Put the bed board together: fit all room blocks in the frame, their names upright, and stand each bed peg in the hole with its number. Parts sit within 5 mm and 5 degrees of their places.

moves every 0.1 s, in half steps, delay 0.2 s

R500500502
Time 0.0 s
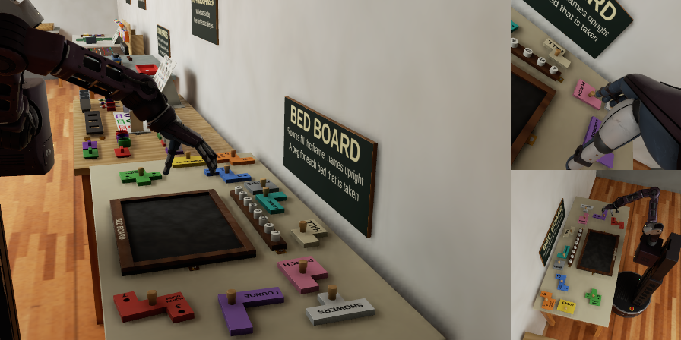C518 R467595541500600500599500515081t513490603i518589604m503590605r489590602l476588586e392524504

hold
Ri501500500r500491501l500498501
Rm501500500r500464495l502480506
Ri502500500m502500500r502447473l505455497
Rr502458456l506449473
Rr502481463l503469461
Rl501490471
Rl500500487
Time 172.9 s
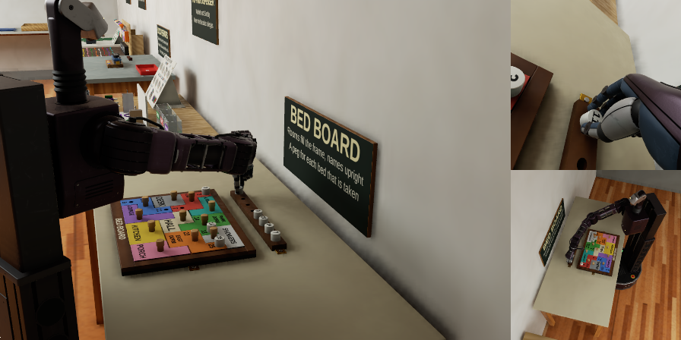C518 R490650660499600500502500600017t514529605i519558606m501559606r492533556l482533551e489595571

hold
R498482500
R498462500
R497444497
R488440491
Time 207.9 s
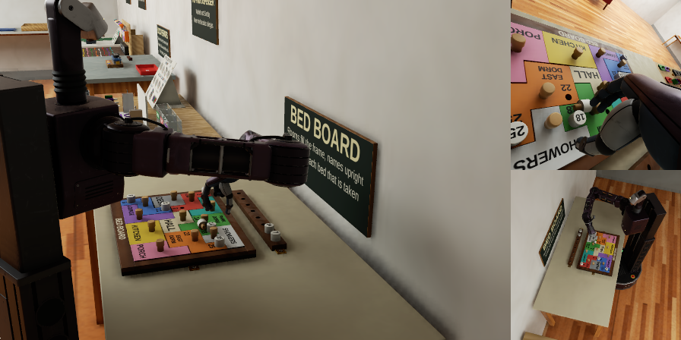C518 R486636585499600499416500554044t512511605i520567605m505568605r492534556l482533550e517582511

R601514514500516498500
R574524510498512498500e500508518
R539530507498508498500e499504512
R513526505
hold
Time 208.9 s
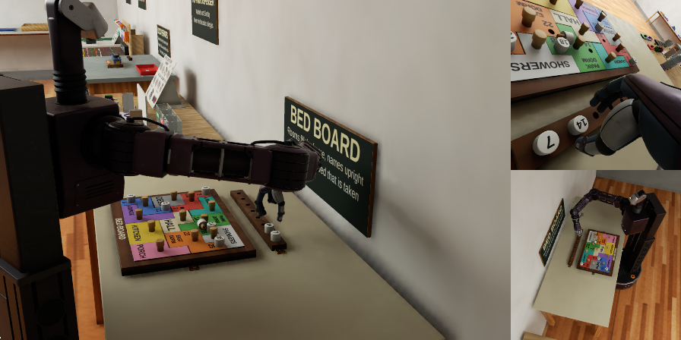C518 R513642589500600499425500566044t512511605i520567605m505568605r492534556l482533550e517585513

R499528496
R498534498m500495500
R498530500t501503500m500499500
R496520499t501509498i500496499m500496499r500500498l500500498
R498506500t500503500i500498500m500498500r500500499l500500499
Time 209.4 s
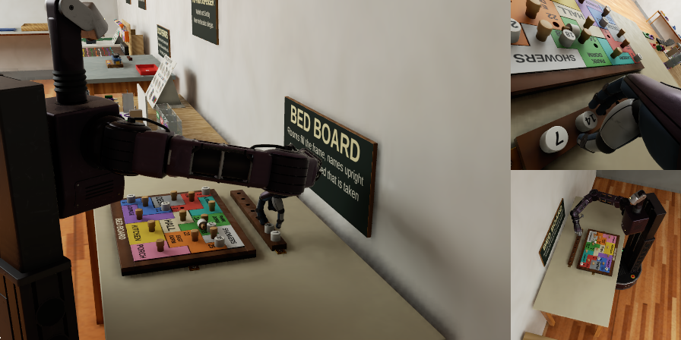C518 R513649588499600499425500566034t512516605i520563605m505562605r492534556l482533550e517588514

Rt500499500i500500501m501500500r500500501l501500500
Rr500500501l500500501
Ri500501500
hold
Rt500502500i498497499m498496500
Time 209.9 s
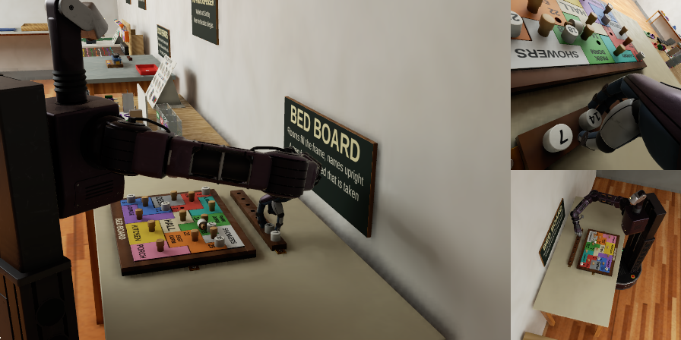C518 R513650588500600499425500566032t513517604i520562606m506562605r492534556l482533550e517589514

Rt500506501i499497501m498496501
Rt500508500i500497500m498495500
Rt501509500i500496501m498495500
Rt501510499i500495500m499494499
Rt501510499i499495500m499494499
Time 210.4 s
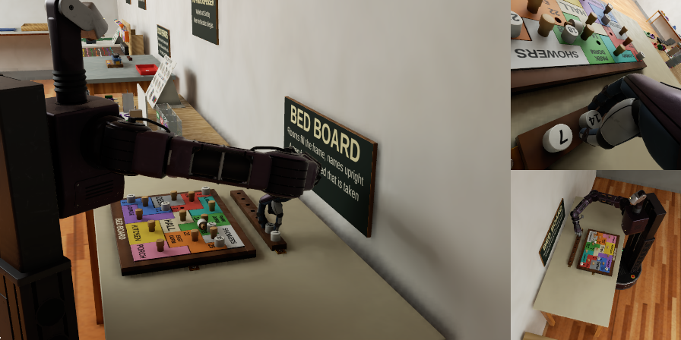C518 R513650588500600499425500566021t513524605i519558606m503558606r492534556l482533550e517589514

Rt501512497i499493498m500493497
Rt500515496
hold
Rt499515496
Rt499514496
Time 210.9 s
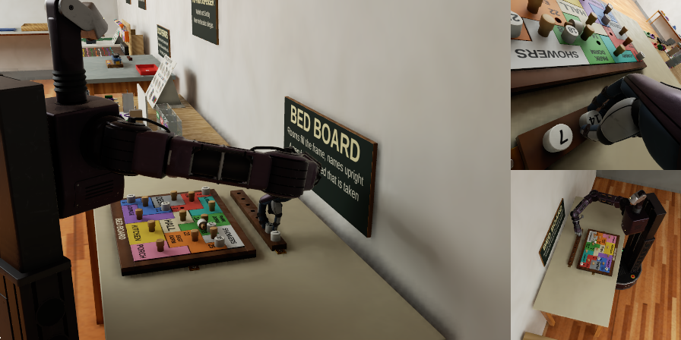C518 R513650588500600499425501566018t513527605i519557606m501557605r492534556l482533550e517589514

hold
hold
R498482502
R498464502
R494448501
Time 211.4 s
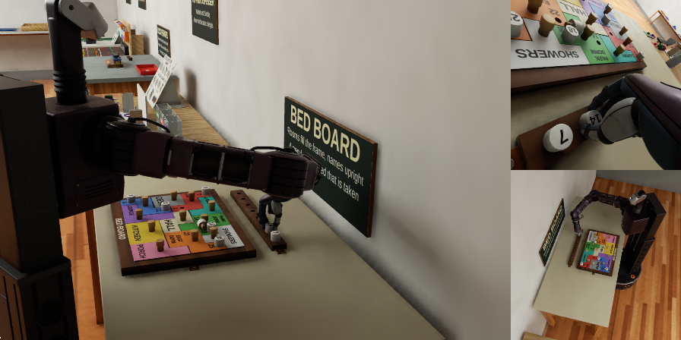C518 R513648588500600499425501566018t513527605i519557606m501557605r492534556l482533550e517588514

R487442503
R466450513
R441468524e502478509
R415484534
R399494541
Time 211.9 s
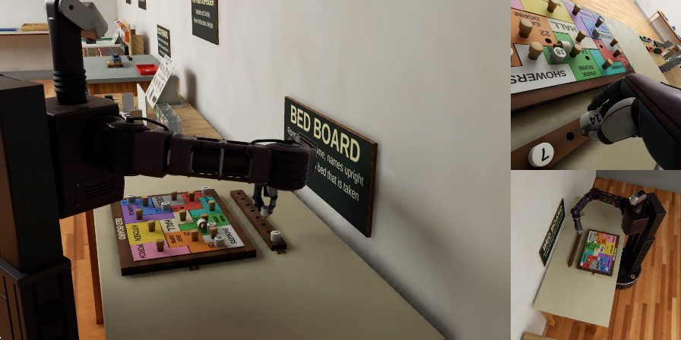C518 R507637591500600499425501566018t512527605i519557606m501557605r492534556l482533550e518582514

R390498545
R390498545
R392500542e493494560
R404504538e491490561
R424514528498500498500e488498555
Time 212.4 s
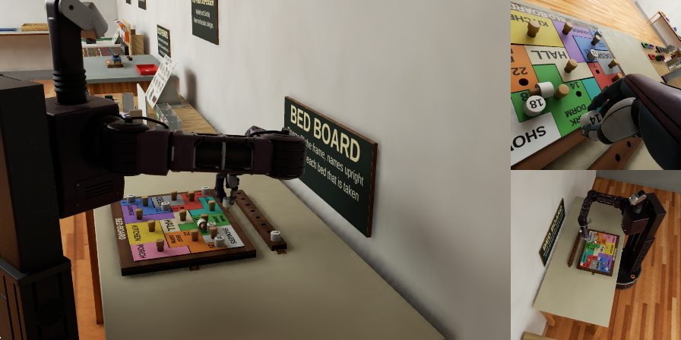C518 R479636602500600498425501566018t512527605i519557606m501557605r492534556l482533550e517581527

R449522519497502495500e488504544
R474528508497500493500
R491530502497500493500
R498518500
R498508500498500498500
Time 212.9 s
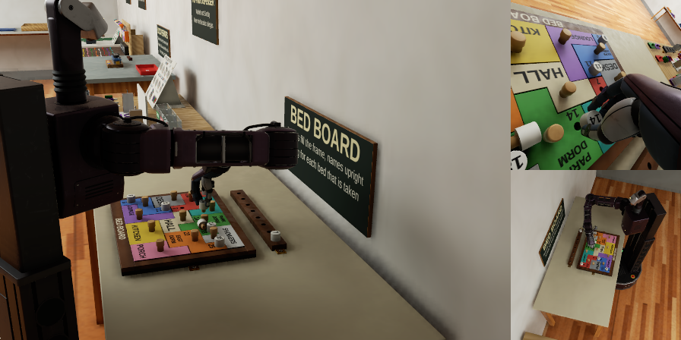C518 R468642606504600496425506566018t512527605i519557606m501557605r492534556l482533550e514582537

hold
hold
R498498502500496500500
R498498502500494500500
R496500501500492500500
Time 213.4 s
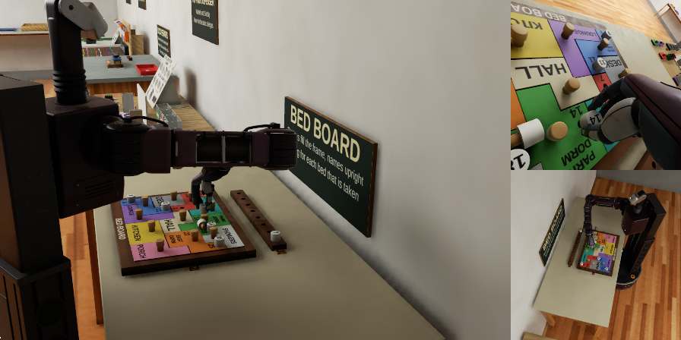C518 R468643606505600495424507564018t512527605i519557606m501557605r492534556l482533550e514582537

R496502499500492500500
R498504500
R498506500
R498508502
R498508502
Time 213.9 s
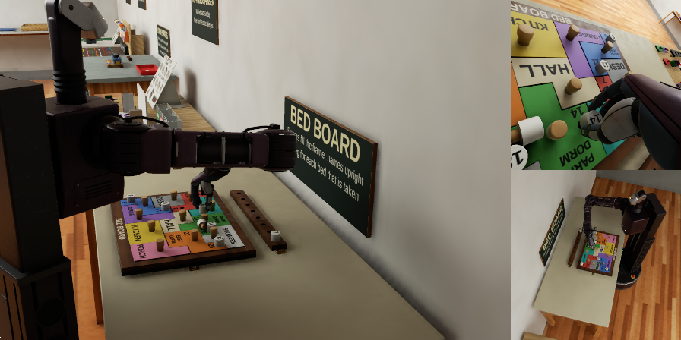C518 R468644606505600496421507561018t512527605i519557606m501557605r492534556l482533550e514583538

R498510500
R498512500
R498512500
R498508500
R498504500
